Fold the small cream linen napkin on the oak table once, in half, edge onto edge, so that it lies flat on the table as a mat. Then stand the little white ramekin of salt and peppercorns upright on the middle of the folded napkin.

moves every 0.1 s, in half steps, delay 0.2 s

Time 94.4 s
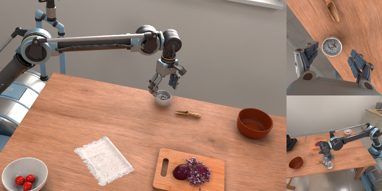C538 R547753586500600500419500441104

R501500503
hold
hold
hold
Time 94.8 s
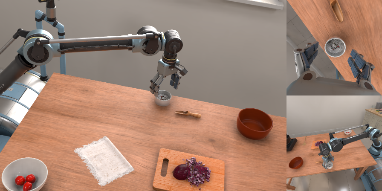C538 R548754588500600500419500441104

R497510501
R494524501
R493538503
R496544502
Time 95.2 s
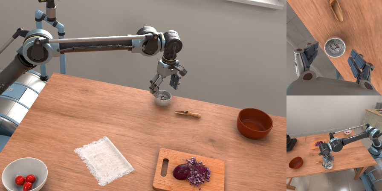C538 R548756588500600500419500441104

R496540502
R499530502
R499516502
hold
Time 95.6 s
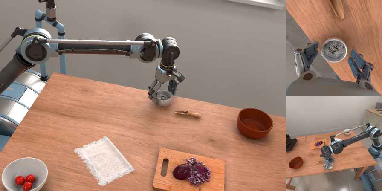C538 R547764588500600500419500441104

hold
hold
R501500503500500500460
R501500503500500500460
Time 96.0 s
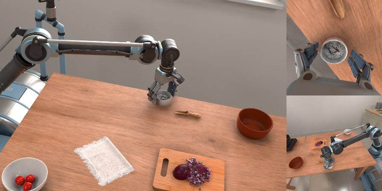C538 R547765588500600500419500441104

R501500503500500500460
R501498503500500500460
R502500501500500500490
R502500501500500500490
